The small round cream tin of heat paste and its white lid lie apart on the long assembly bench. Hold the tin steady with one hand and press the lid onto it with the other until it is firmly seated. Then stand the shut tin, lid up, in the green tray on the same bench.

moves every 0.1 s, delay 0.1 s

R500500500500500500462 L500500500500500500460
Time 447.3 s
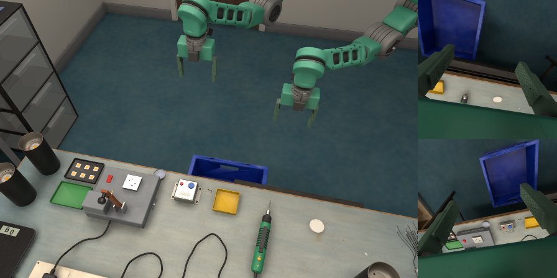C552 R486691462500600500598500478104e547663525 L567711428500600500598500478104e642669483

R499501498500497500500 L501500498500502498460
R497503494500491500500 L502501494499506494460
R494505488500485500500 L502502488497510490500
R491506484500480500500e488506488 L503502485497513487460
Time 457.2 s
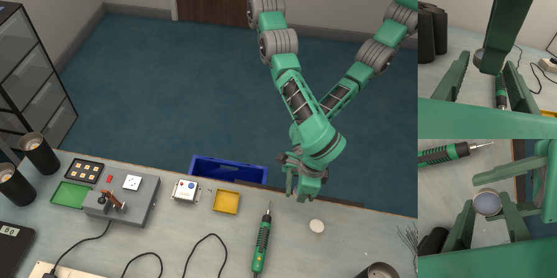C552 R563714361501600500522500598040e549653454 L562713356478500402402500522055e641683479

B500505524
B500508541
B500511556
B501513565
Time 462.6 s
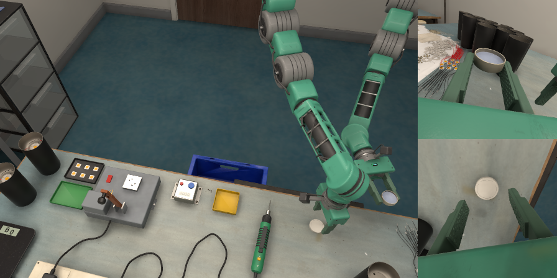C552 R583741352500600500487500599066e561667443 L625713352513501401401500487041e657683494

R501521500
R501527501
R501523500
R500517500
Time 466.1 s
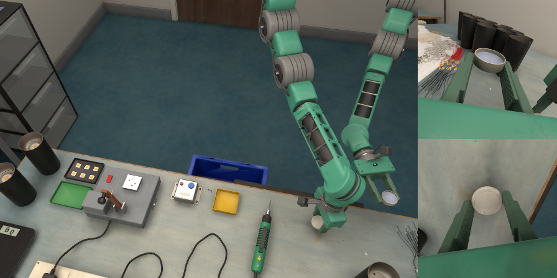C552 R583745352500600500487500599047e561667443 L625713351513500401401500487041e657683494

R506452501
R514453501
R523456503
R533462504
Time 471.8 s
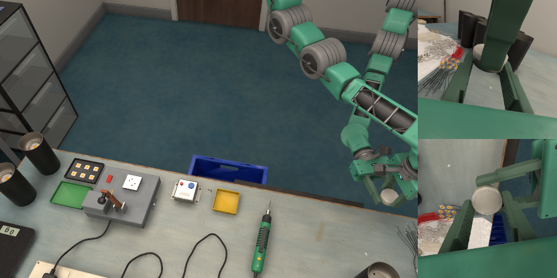C552 R625712357500600500487500599046e580653440 L625714352513501401401500487041e657683495

R500496497505500501500
R500497497505500501500
R500500499
R500502500501500500500
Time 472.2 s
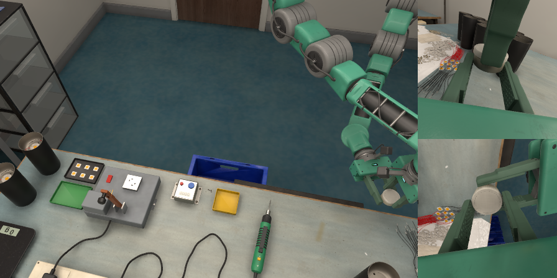C552 R625711356499600507487493599046e581648436 L625713351514500401401500486041e657683495

R500504501
R500503501
R500503503
R499502504
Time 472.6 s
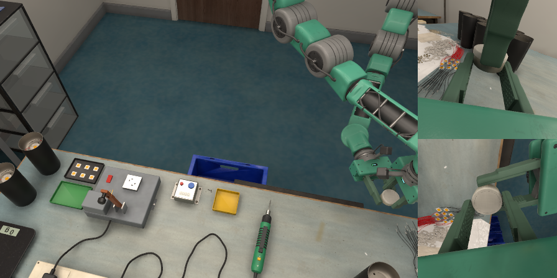C552 R625712357499600507487493599046e581647435 L625714352513501401401500487041e657683495

R500503504498500499500
R500503503496500499500
R500503503496500499500
R500503502497500500500
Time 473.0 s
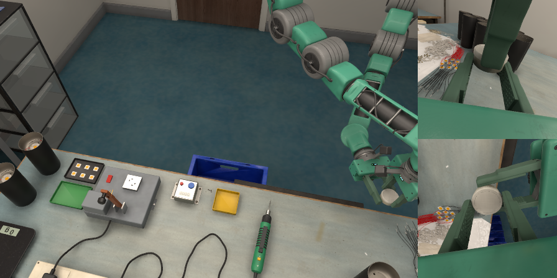C552 R625712357500600502486498599046e580651438 L625714352513501401401500487041e657683495

hold
R500503502500500500500
R500503502
hold
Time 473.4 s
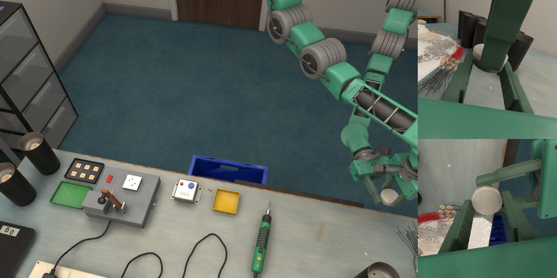C552 R625712357500600499487501599046e580653440 L625714352513501401401500487041e657683495

hold
R500500500502500500500
R500497499503500501500
R500496498506500501500
R500496498507500501500
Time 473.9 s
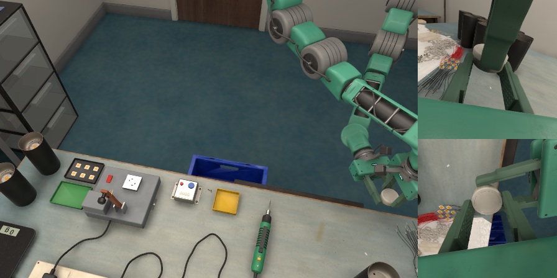C552 R625712357500600502487498599046e580652439 L625713352513501401401500487041e657683495

R500498498505500501500
R500501499
hold
hold
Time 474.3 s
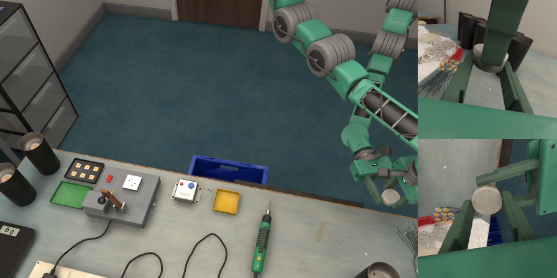C552 R625711356498600509487491599046e582646434 L625713351513500401401500487041e657683495

hold
hold
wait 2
R500501500
R500502501
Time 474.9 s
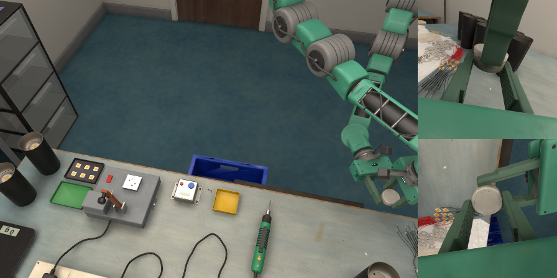C552 R625711356498600509487491599046e582646434 L625713352513500401401500487041e657683495

R499503503
R499503503498500499500
R499503503496500499500
R500503503495500499500
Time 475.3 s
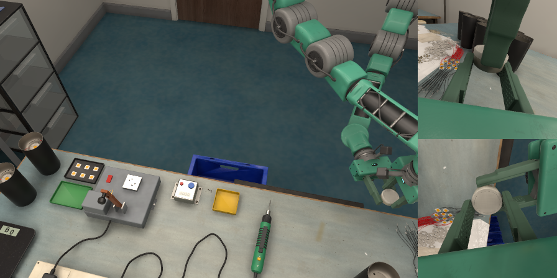C552 R625712357499600507486493599046e581648436 L625713352513501401401500487041e657683495

R500503502495500499500
hold
hold
hold
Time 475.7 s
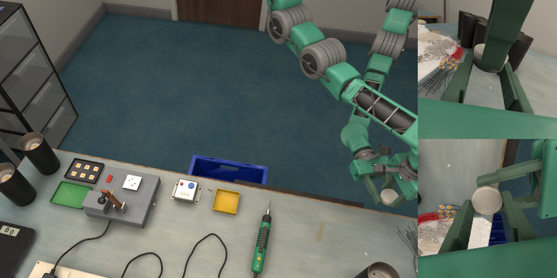C552 R625712357500600500486500599046e579653440 L625714352513501401401500487041e657683495

hold
R500503501499500501500
R500503500
R500503499499500500500
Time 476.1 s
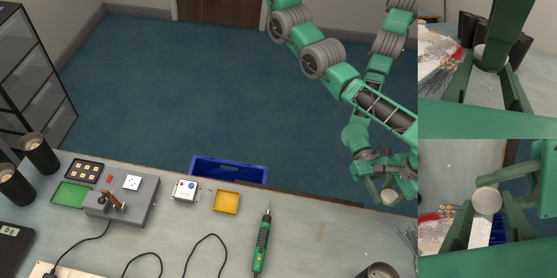C552 R625712357500600499487501599046e579654440 L625714352513501401401500487041e657683495

hold
R499503499
R500503499
hold
